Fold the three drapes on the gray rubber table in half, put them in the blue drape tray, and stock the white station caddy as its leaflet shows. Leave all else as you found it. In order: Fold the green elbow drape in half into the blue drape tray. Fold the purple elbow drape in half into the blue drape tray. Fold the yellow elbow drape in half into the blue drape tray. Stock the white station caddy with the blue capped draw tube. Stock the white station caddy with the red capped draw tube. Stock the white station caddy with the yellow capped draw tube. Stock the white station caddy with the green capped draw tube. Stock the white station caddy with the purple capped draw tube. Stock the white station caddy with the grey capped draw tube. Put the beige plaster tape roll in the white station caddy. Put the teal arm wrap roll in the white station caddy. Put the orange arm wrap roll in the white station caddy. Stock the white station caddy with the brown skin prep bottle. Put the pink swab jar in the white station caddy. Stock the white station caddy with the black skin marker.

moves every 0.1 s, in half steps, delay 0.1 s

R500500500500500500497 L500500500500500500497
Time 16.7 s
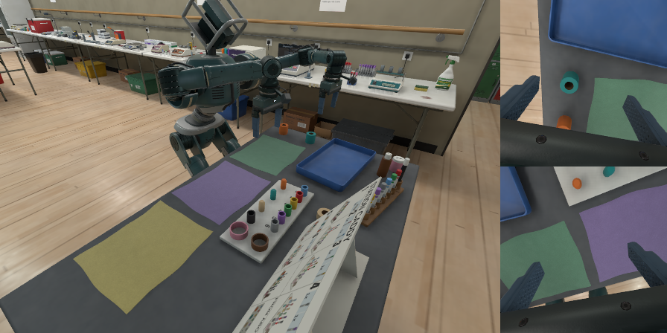C533 R515597455500600499432499426110e442553446 L587602524500600501433501426110e573557597

hold
R500504502500502500495 L496502502500502500496
R498508506500506500500 L492506502500506500500
R496512508500510500497 L490510504500510500497
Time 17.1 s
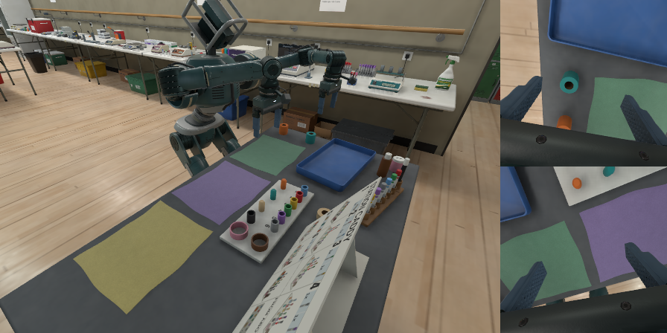C533 R515598455500600499431499427103e442553446 L586602524500600501432501427104e573557597

R498514508500514500500 L486514504500514500500
R498518510500516500497 L482516505500516500497
R496522514500520500500 L480520505500520500500
R494524516500522500497 L476522505500522500497
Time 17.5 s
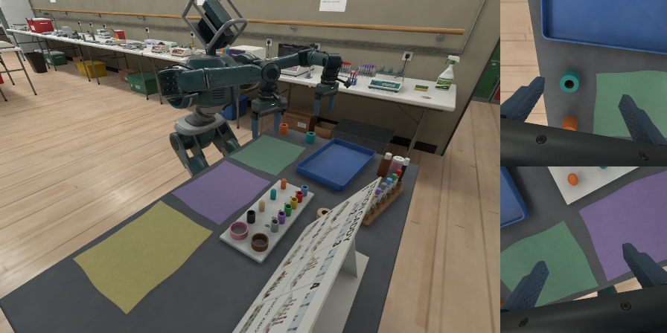C533 R515602457500600499424499435097e442554446 L583606525501600501424501435098e574558599

R493526518500524500500 L474526507500524500500
R493530520500526500497 L472526509500528500497
R493532520502530500500 L468528509500530500500
R491534522502532500497 L466530509500530500496
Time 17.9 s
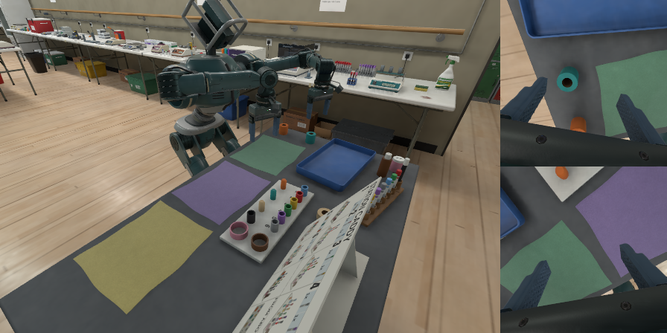C533 R513607461500600499414499449091e441555445 L578610526501600501414501449092e574561601

R491534524500532500500 L466532511500532502500
R491536524500532500497 L466534511500532502500e502510512
R493538524500532500500 L464534511500532500500e502508510
R491538524500534500496 L462534509500534500494e502510506
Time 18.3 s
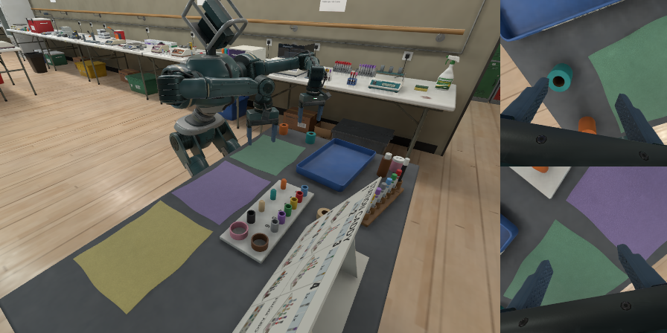C533 R511616467500600500403500475085e441557444 L569619529500600501403500474088e575564604

R491538526500534500500 L462534509500536500500
R491538524500534500497 L464534511500534500497
R491538524502534500500 L464534511500534500500
R493536524502534500497e504504500 L464534511500534500497
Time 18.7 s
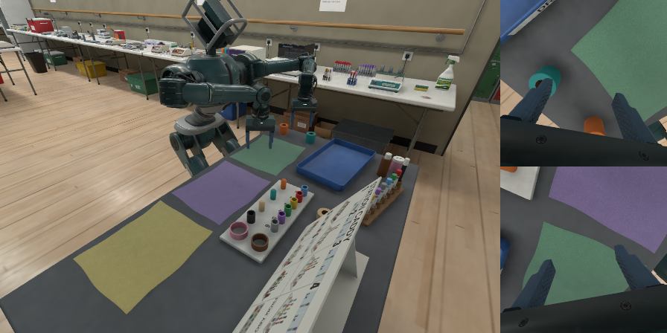C533 R510624472500600499400500501078e441560444 L561626531501600500400501501079e575566605

R493536524500534500500 L464534511500532500500
R493534524500532500497 L466532511500532500497
R491534522500530500500 L466530509500530502500
R493532520500528500497 L468528507500528500497
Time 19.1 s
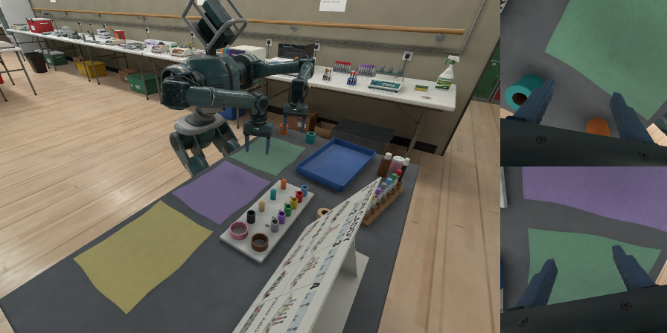C533 R508632477500600500403500526072e443561444 L553633534501600500403500526073e576570605

R493530520500528500500 L470528509500528500500
R493528518500526500497 L474526509500526500497e500504496
R494524516500522500500 L478522507500522500500
R496520514500520500497 L480518505500520500497
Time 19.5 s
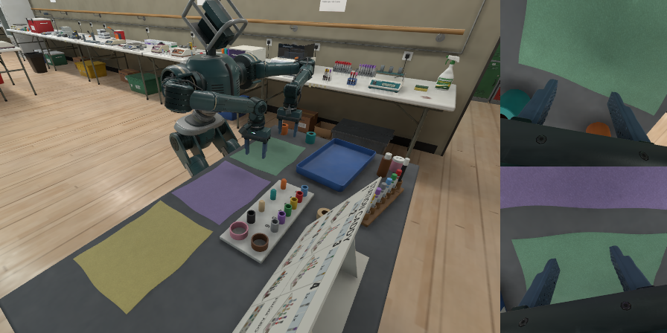C533 R507639482500600500411500545066e445564444 L546639536500600500411500545067e576572604

R498518512500516500500 L482516505500516500500
R498516510500512500496 L484514504500514502496
R496512508500510500500 L488510502500510502500
R498506506500506500500 L492508502500506500500
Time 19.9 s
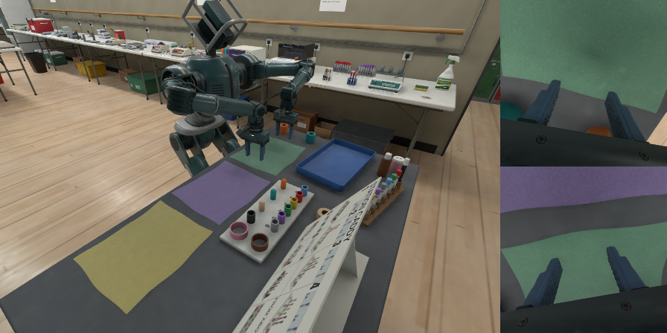C533 R506643484500600500417500555059e447566444 L543643537500600500417500556060e576574603

R500502502500504500500
R500502500
hold
R500500500
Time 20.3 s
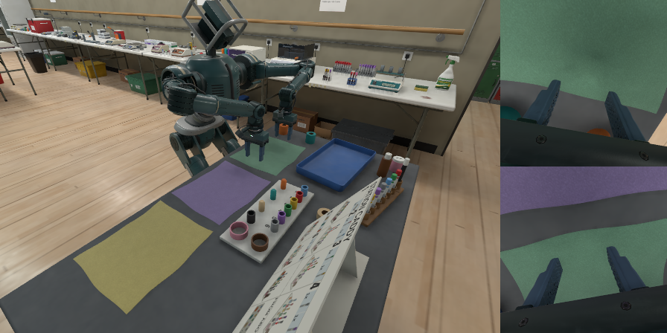C533 R506643485500600500418500557059e447566444 L542643537500600500418500557060e576574603

hold
R500502500 L500502500
R500508500 L498508502
R502514500 L498514504
R502518498 L498520504
R500520498 L496522502
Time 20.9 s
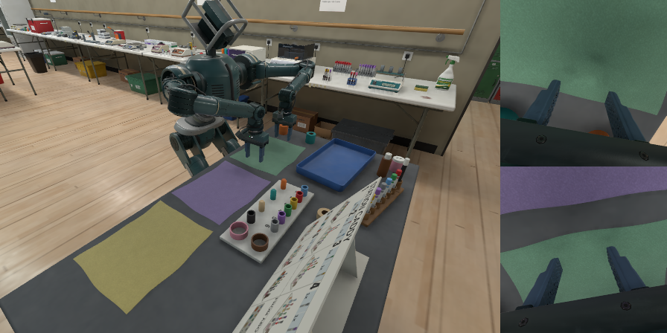C533 R506645485500600500418500557059e447567444 L542645537500600500418500557060e576575603

R500520500 L496520502
R500516500 L498516500
R500512500e502498500 L500512500
R500508500 L502508500
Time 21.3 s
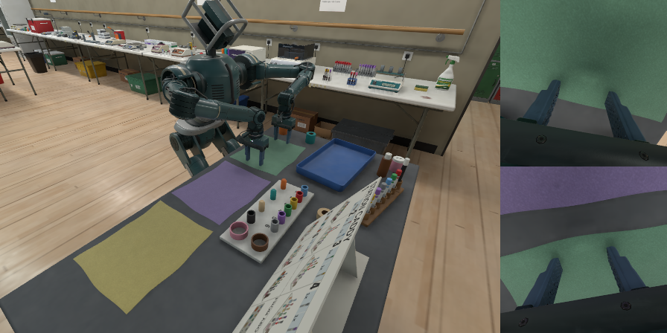C533 R506649484500600500418500557059e448569444 L541649538500600500418500557060e576577603

R500506500 L500506502
R500506500 L500506500
R500506500
L500508502
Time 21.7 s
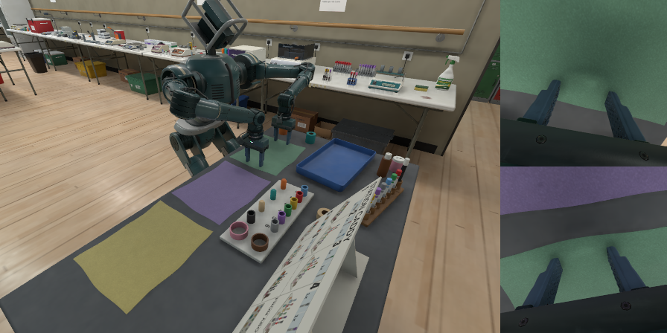C533 R506651484500600499418500557059e449569445 L541650538500600500418500557060e576577602

hold
hold
R500506500502500500494 L500508500500500500494
hold
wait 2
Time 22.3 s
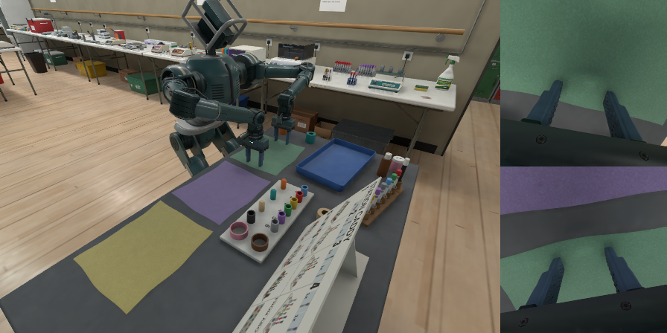C533 R506651484500600500418500557054e449569445 L541650538500600500418500557055e576578602

R500506500500500500494 L502508500500500500494
hold
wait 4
R500500500 L500500500
hold
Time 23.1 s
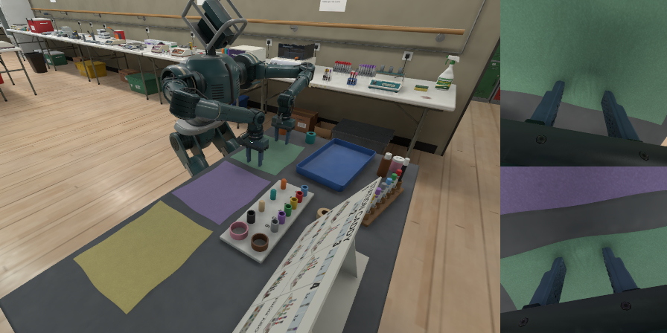C533 R506651484500600500418500557049e449569445 L541650538500600500418500557049e576578602

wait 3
R500502500 L500502500
R500504500500500500495 L500504500500500500495
hold
L500506500
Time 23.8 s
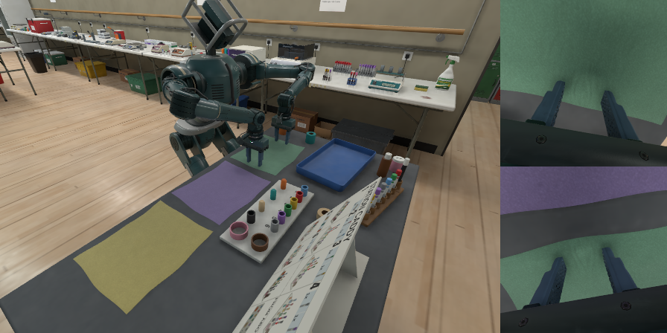C533 R506651484500600500418500557046e448569445 L541650537500600500418500557048e576578602

hold
R502506500500500500495 L502506500500500500494
hold
hold
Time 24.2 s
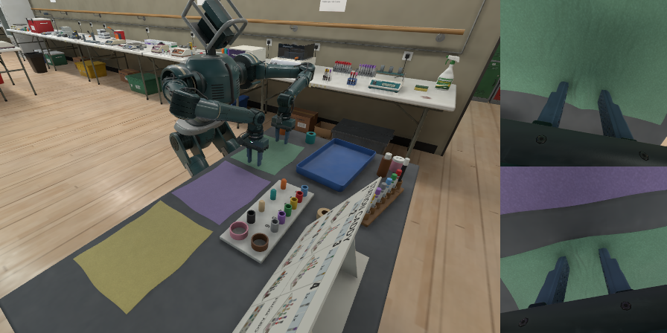C533 R506651484500600500418500557039e449569445 L541650537500600500418500557039e576578602

R500504500500500500494 L502506500500500500494
hold
hold
hold
R500504498500500500495 L500506500500500500495
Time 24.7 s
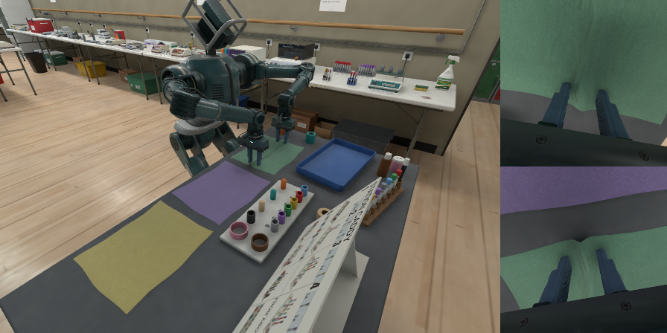C533 R506651484500600500418500557034e449569445 L541650537500600500418500557034e576578602

hold
hold
hold
R500504498500500500494 L502506500500500500493
hold
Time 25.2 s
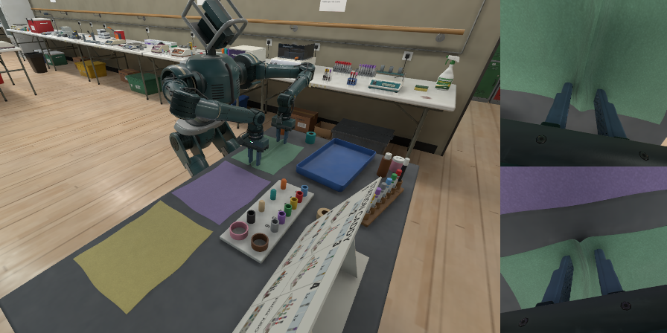C533 R506651484500600500418500557029e449569445 L541650537500600500418500557030e576578602

hold
hold
R500504500500500500495 L500506500500500500495
hold
hold
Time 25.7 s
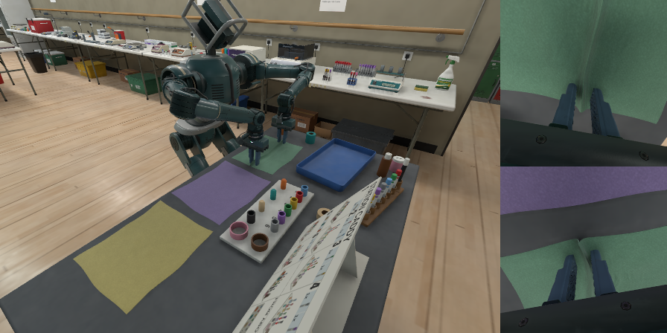C533 R506651484500600500418500557019e449569445 L541650537500600500418500557019e576578602

hold
R502504498500500500494 L500506500500500500494
hold
R500506500
hold
R500504500500500500495 L502506500500500500495
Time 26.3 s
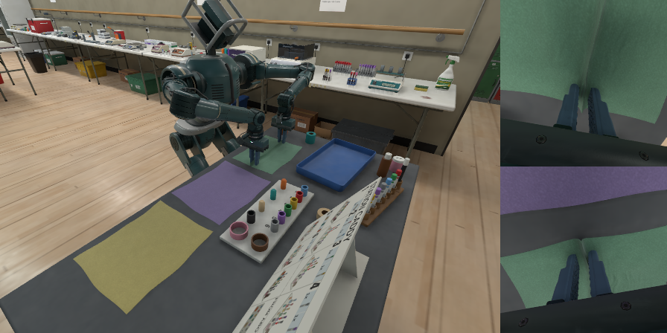C533 R506651484500600500418500557014e449569445 L541650537500600500418500557014e576578602

hold
hold
hold
R500504498500500500495 L502506500500500500495
hold
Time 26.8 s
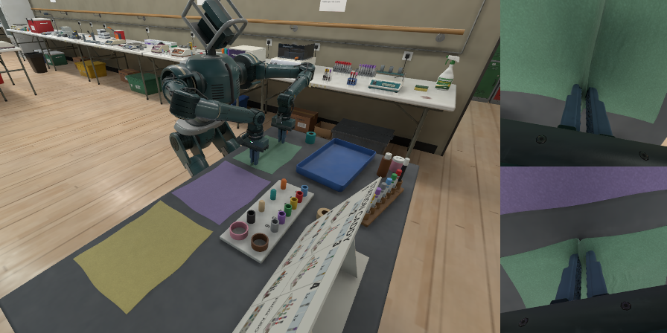C533 R506651484500600500418501558008e449569445 L541650537500600500418500557008e576578602

R502504498
hold
hold
L500504500500500502490
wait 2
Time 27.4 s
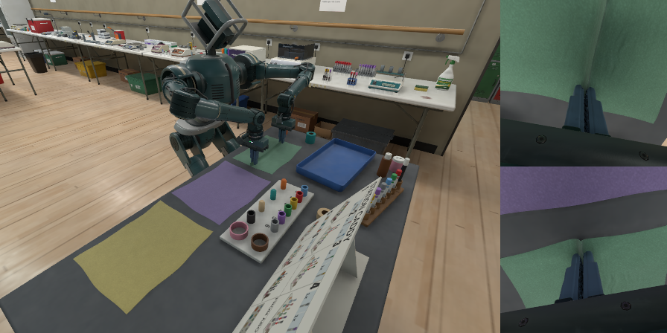C533 R506651485500600500418500558002e449569445 L541650537500600500418500557002e576578602

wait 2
R502500498 L500502500
R502496498 L500496500
R502488498 L500486500
R500478500 L500478500
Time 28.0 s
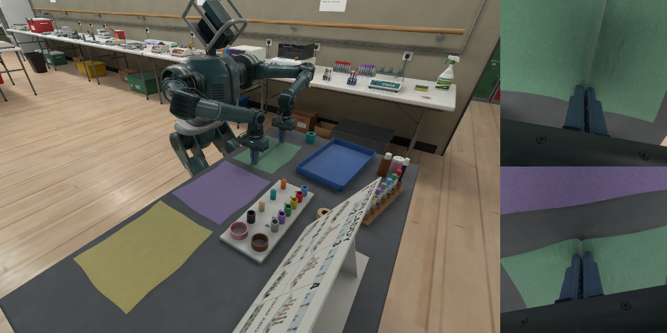C533 R506650484500600500418500558002e449569445 L541650537499600500418500557002e576578603

R500470500 L500470500
R500464500 L500464500
R500460500 L500460500
R498456500 L500456500
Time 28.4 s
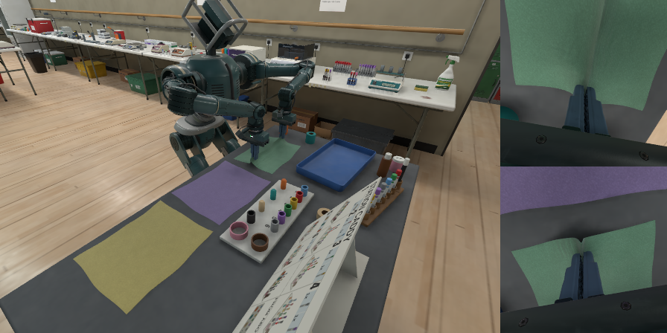C533 R506643484500600500418501557002e447566445 L541643538500600500418500557002e576575604

R500454500 L500454500
R500452500 L500452500
R500450500 L500450500
R500448500e492470504 L500448500e494470500
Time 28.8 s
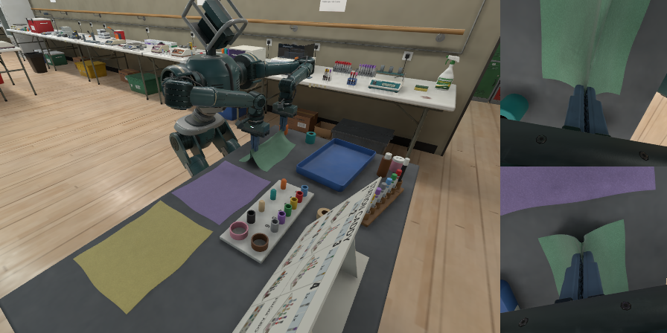C533 R506632484500600499418501558002e445561445 L541632537500600500418500557002e576570605

R500450500e492468506 L500450500
R500450500 L500450500
R500452500 L500452500
R500456500 L500456500
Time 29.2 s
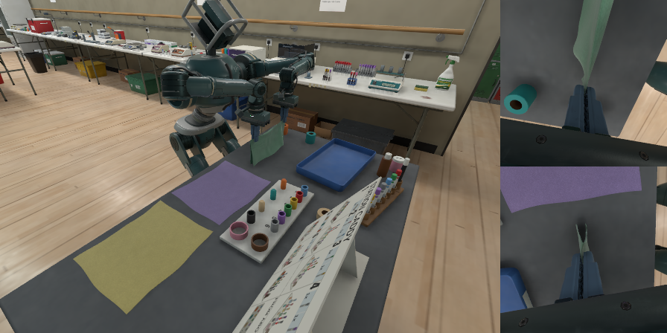C533 R506621484501600500418501558002e443555446 L541621538500600500418500557002e575565605

R500460500500498502500 L500460500
R500464500 L500464500
R500470500 L500470500
R500474500 L500476500
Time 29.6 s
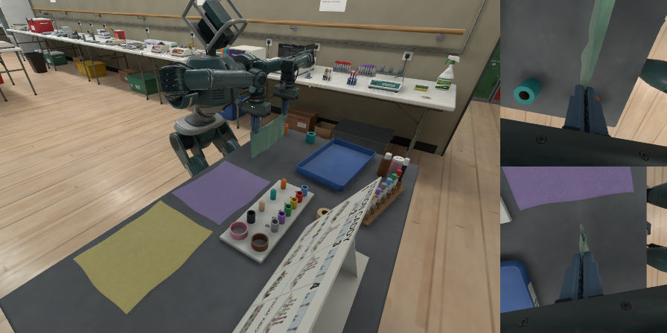C533 R506612485500600500418500557002e442552447 L541612538500600500418500557002e574561606

R500482498 L500482498
R500490500 L500488498
R500496500
hold
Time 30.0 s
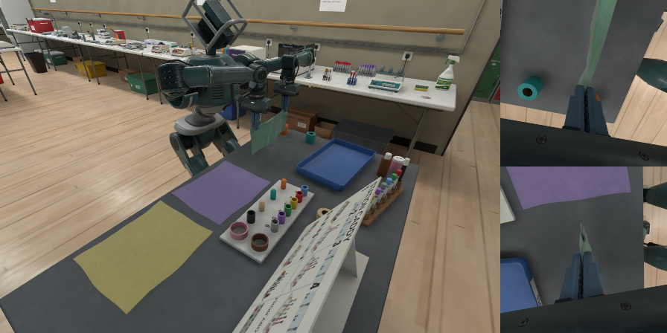C533 R506609484500600500418500557002e442550447 L541608537500600500418500557002e574559606

hold
hold
R506500498500500498500 L506500498
R512500494 L512500496498500498500
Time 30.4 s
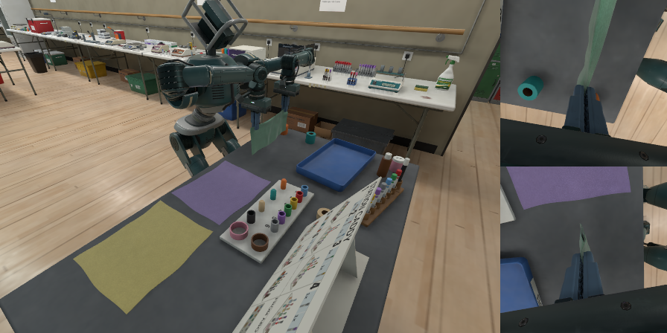C533 R506609484500600500418500557002e442550447 L541609537500600500418500557002e574559605

R520498491498502496500 L522500491496502496500
R528498489496502494500 L532498487496502494500
R536498485494502492500 L543496483496502492500e498492502
R545498481492502492500 L551498479494502490500
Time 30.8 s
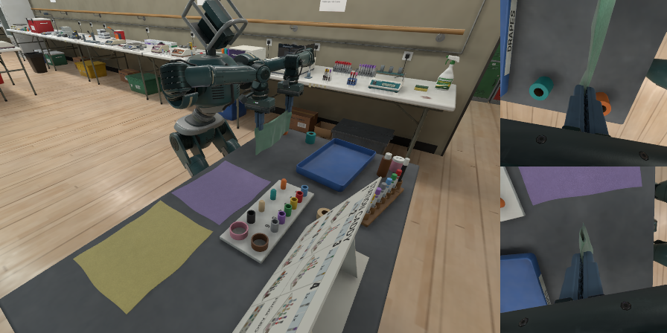C533 R511608482504600498418504558002e443550448 L547608535503600498419504558002e574560606

R551498479492502492500 L557498476492502490500
R557498478492502490500 L561496474492502490500
R559496474492502488500e526496513 L565496472490502488500
R561496474492502488500e528494515 L567496470490502486500
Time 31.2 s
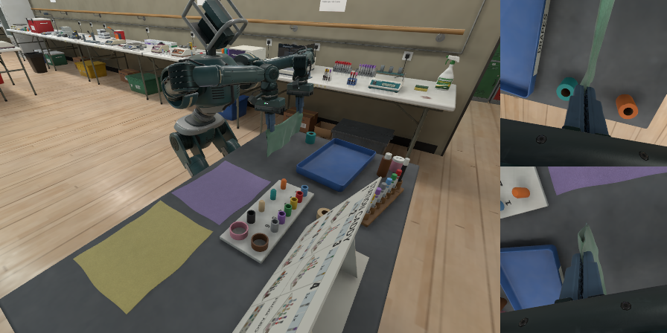C533 R523608477510599492420513559002e449550450 L560607529510599492420513559002e574560606

R563496474490504488500 L569496470490502488500
R565496474490504486500 L569496470490502488500
R563496474490502486500 L569496470490502488500
R559496474490502488500 L565496472492502488500
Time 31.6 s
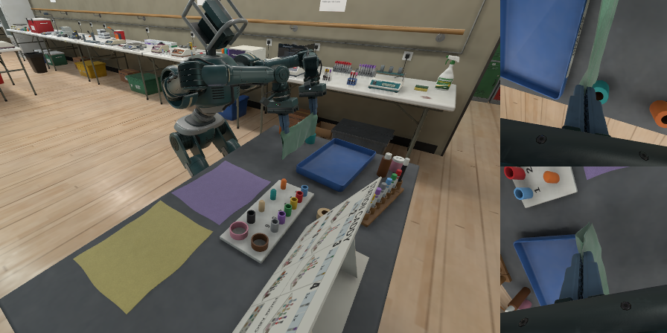C533 R537607471520597485423525559002e456550453 L575607522519597485423524559002e574561606

R555498476492502490500 L561498474492502488500e500498492
R553500478492502490500 L557498474492502488500
R549500479492502490500 L555500476492502490500
R549502479492502490500 L555504478492502490500
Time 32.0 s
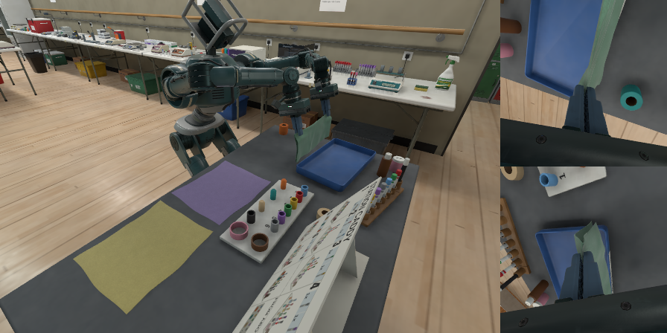C533 R548606466526594479426533559002e462551456 L587606517526594480426533559002e574561603

R551506479492502490500 L557504476490502490500
R553510478492502490500 L559508476490502490500
R555512476490504490500 L561512474492502488500
R557512476490504490500 L561514474492502488500
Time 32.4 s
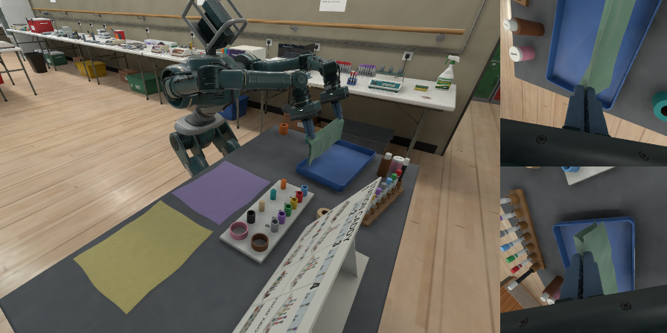C533 R561608461533590473430543557002e469554460 L601608510533590472430543557002e575564601

R557514476490502490500 L561514474490502488500e500508486
R555516476490502488500 L561514474490502490500
R553518478492502488500 L561516476492502490500
R553518478492502490500 L559518476492502490500
